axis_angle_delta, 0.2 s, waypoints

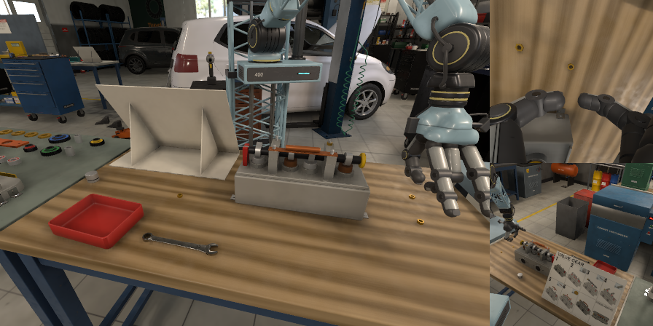R 855 164 100, 14 -2 -99, 96 -23 14, 17, tips 0 -21 157, 30 124 158, 0 19 160, -30 121 160. Base. Camera 1221 -312 394, -87 16 -47, 18 98 0

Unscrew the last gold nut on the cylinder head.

position: -1.6 -1.8 2.4; rotation: -0.05 0.59 0.81 1.6; gripper: 1.6; thumb: 0.0 0.0 0.0; index: 0.0 0.1 -0.1; middle: 0.0 0.0 0.0; ring: 0.0 0.4 -0.4
base: 0.0 0.0 0.0
